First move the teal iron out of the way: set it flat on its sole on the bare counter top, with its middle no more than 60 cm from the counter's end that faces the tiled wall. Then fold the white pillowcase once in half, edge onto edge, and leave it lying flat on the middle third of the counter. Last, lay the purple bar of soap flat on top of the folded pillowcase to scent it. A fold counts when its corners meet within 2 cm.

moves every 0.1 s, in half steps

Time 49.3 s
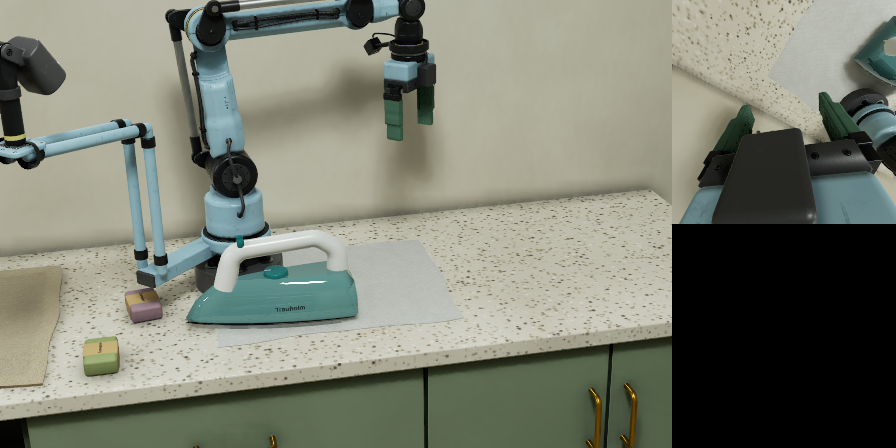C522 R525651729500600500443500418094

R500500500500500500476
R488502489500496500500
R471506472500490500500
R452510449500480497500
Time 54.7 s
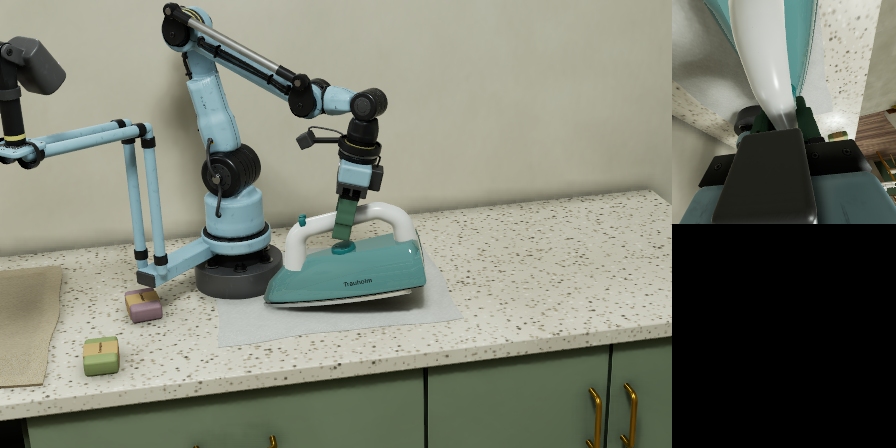C522 R496677677477597500496499400034

R607496545500534497500
R605494548500536497500
R601494552500536497500
R597494554500536497500
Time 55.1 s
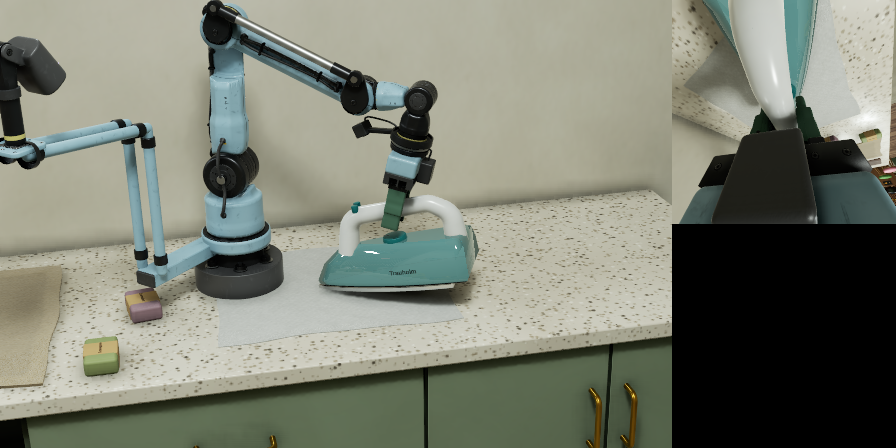C522 R517677687478597506471499404034

R595494555500538497500
R592494556500538497500
R591494557500538497500
R588494557500538497500
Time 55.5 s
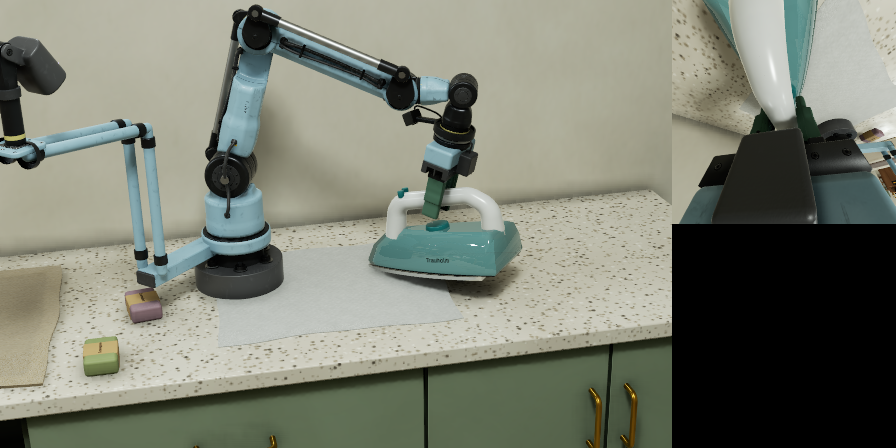C522 R538678701481597512443499418034

R590494559500538497500
R588496557499538499500
R588496560499540499500
R587498562499540499500
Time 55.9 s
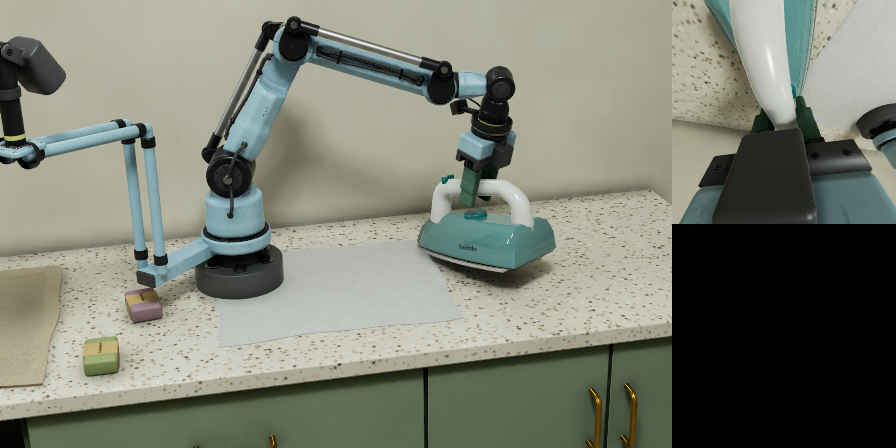C522 R554678712484598516425499434034

R584498565500538497500
R582498565500538497500
R583498566500538497500
R582498565501538499500
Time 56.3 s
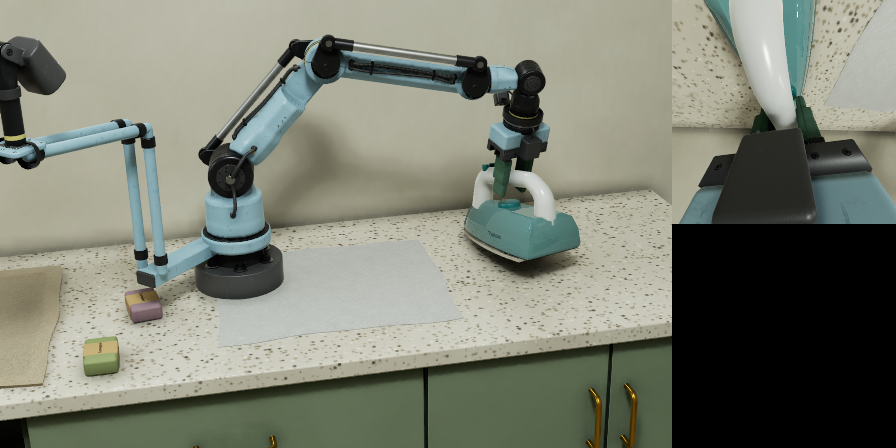C522 R571679725490598519410499456034

R579498562501536499500
R565502550500530500500
R550508540500524500500
R531514525501516499500
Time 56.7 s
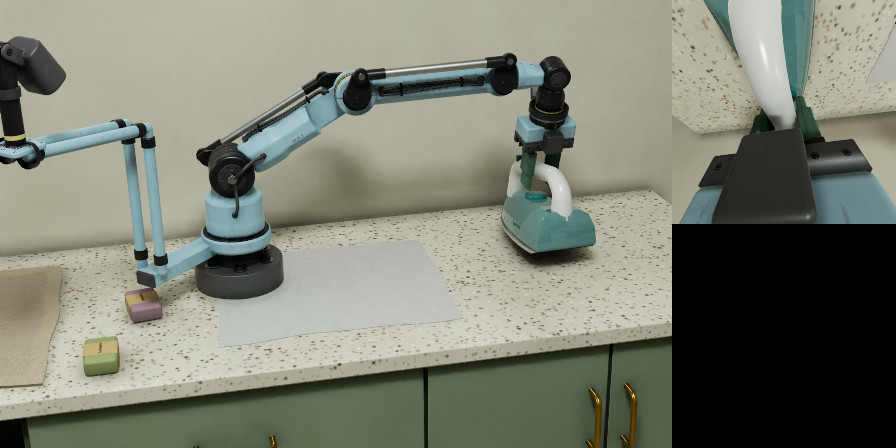C522 R585681737493597522403499477034

R515518510
R504516501
R501512499
R501508499
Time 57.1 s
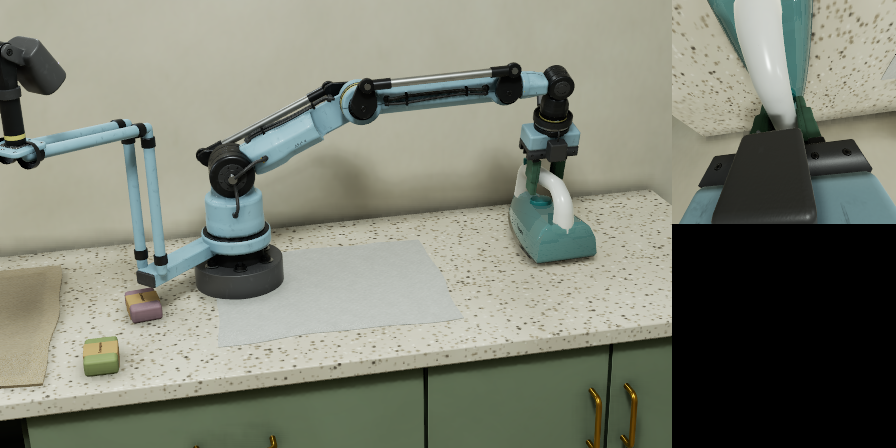C522 R586685738495597523402499480034

R501506499
R501506499
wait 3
R500510500499500499526
hold
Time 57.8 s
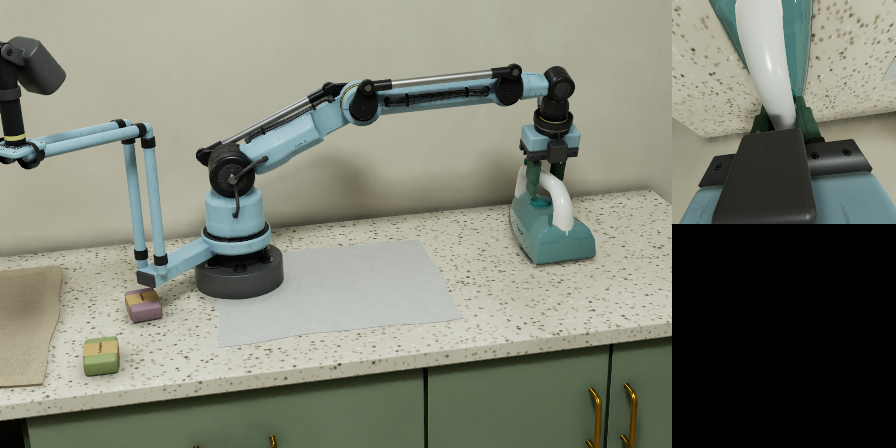C522 R587685738494597522402499480034

hold
hold
hold
hold
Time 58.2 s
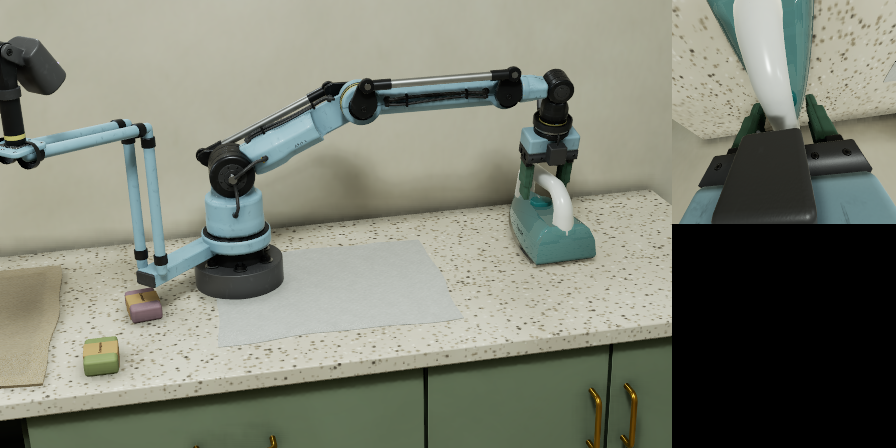C522 R587686738495597522402499480060

R500496500
R500474500501502496500
R499446499501502493492
R496422496502502489500
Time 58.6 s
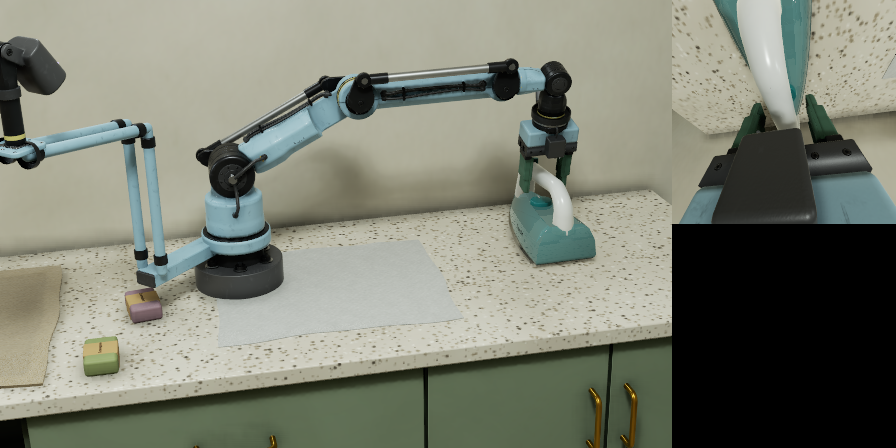C522 R586681738498597522402502481060

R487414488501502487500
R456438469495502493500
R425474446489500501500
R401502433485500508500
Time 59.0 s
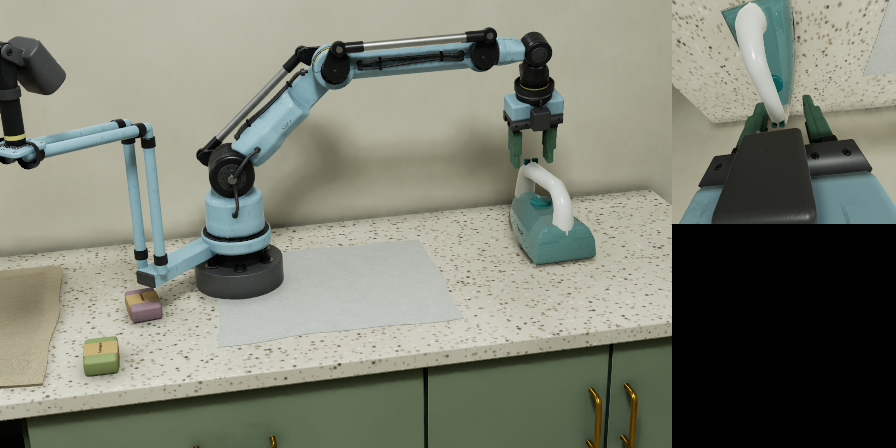C522 R578669732503598519402506481052

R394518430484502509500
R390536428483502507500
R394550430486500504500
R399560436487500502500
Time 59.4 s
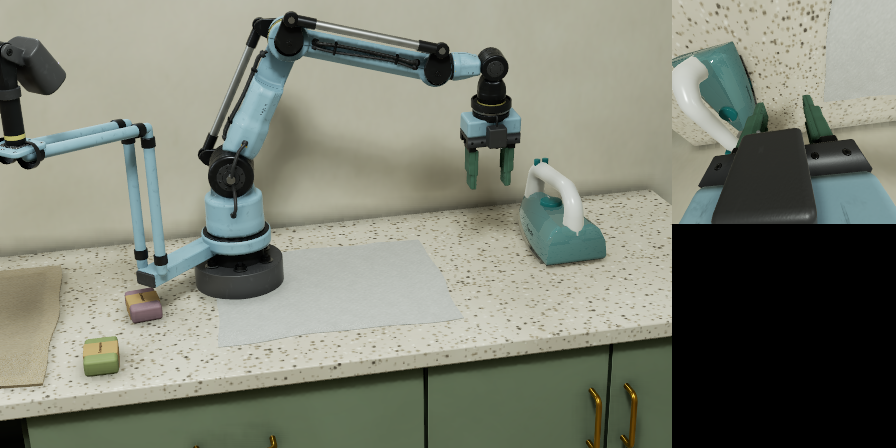C522 R557675718499600509402501482052

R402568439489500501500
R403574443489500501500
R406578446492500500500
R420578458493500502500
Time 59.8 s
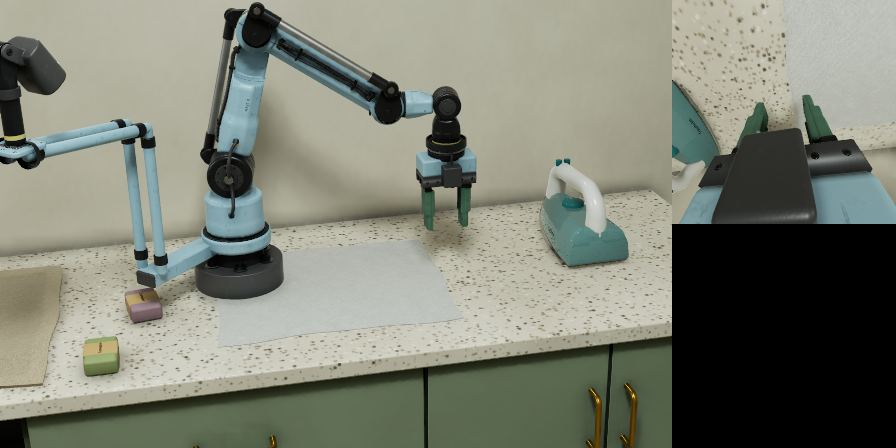C522 R537690706500600502402500482052

R435574471494500500500
R454562483
R470546492
R484526497
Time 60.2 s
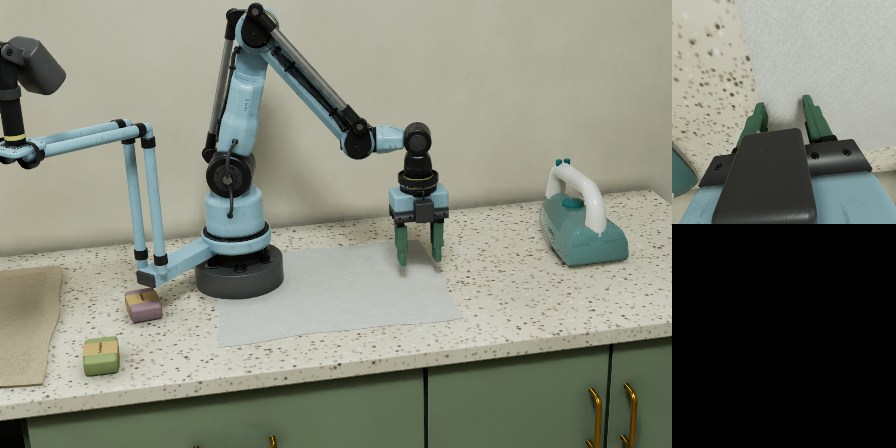C522 R526703702500600500402500482052

hold
hold
hold
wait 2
R500506500
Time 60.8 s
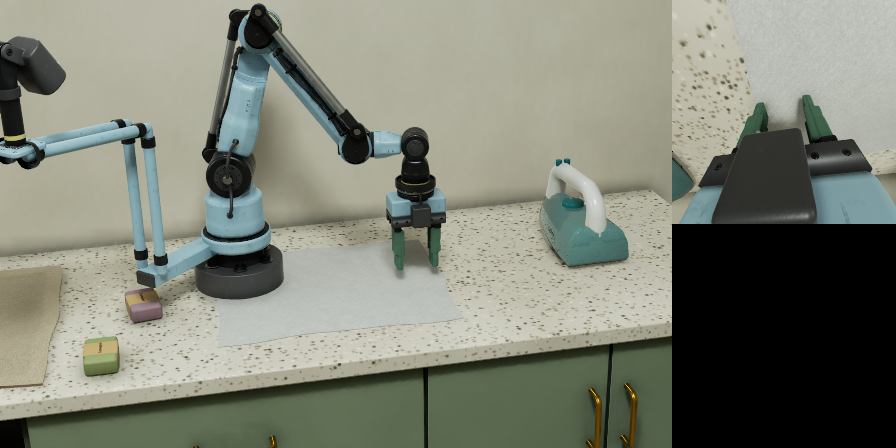C522 R526704701500600500402500482052

R500516500
R501520501
R501518501
R501514501
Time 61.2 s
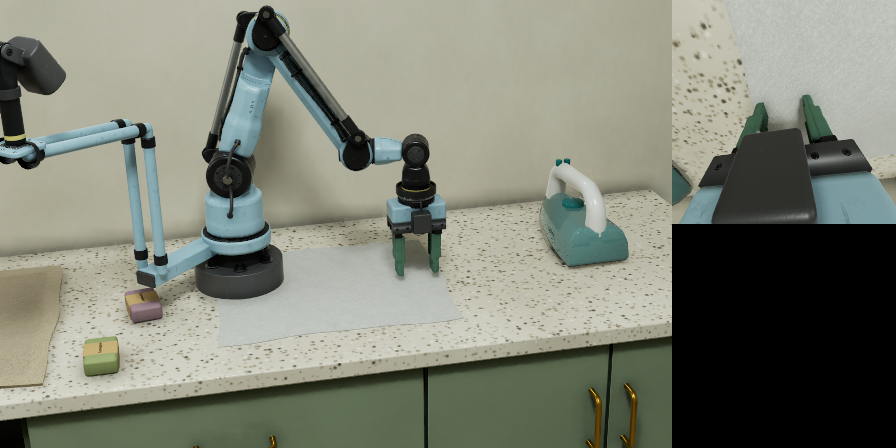C522 R526707702500600500402500482052

R500512500
R500508500
hold
R500502500
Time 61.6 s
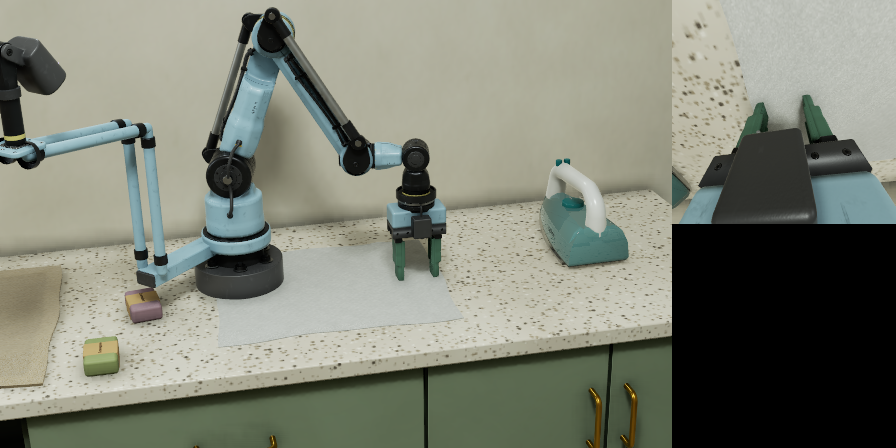C522 R526709702500600500402500482052

R500504500
R500504500
hold
R510502501
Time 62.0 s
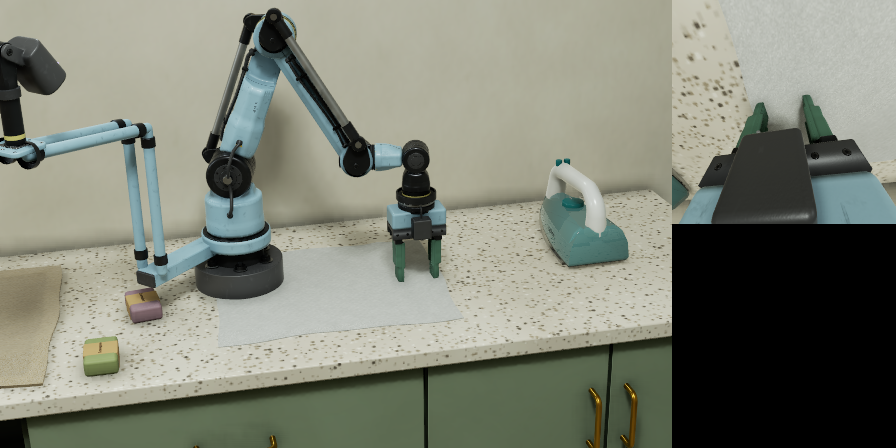C522 R526710702500600500402500482052

R525504499500502500500
R540504498
R547504496500504500500
R549504496500504500500
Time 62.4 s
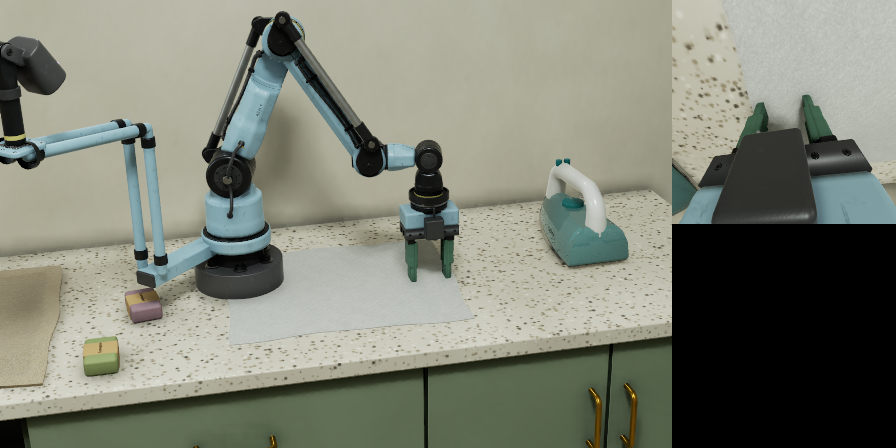C522 R532710701500600500401500484052

R552504496500504500500
R555504495500504500500
R555504495500506500500
R555504495500506500500
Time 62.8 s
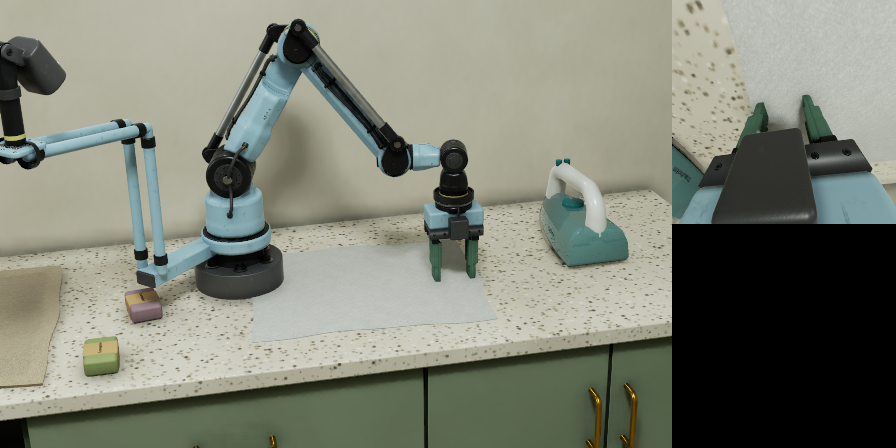C522 R543710700500600500401500487052

R552502496500504500500
R552502496500504500500
R549504496500504500500
R544504496500504500500
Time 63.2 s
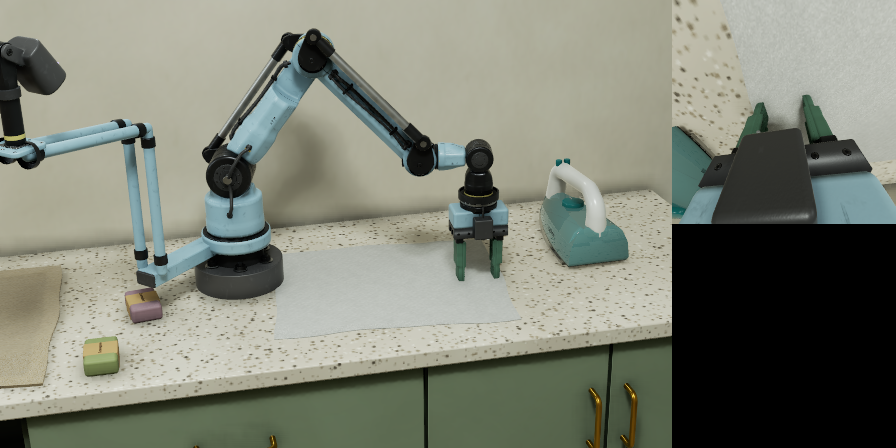C522 R554710700500600500401500490051

R538502496500504500500
R531502498
R523504499500502500500
R514504499
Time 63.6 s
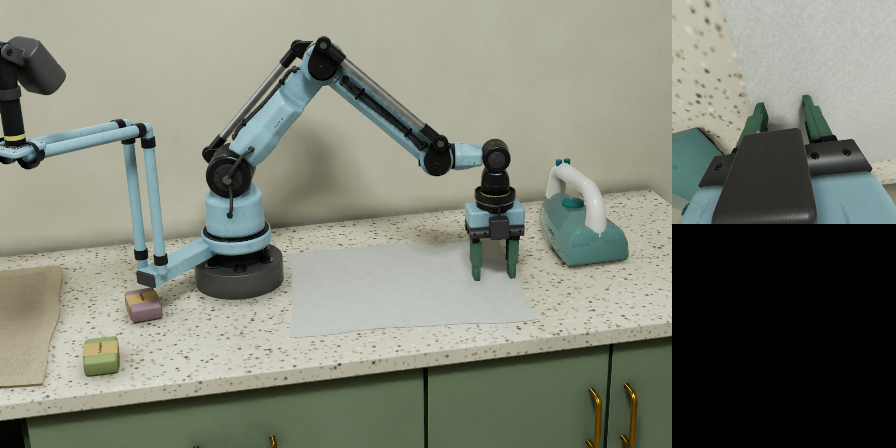C522 R560710699500600500400500492052

hold
hold
hold
R500490500
R500478497500502500500
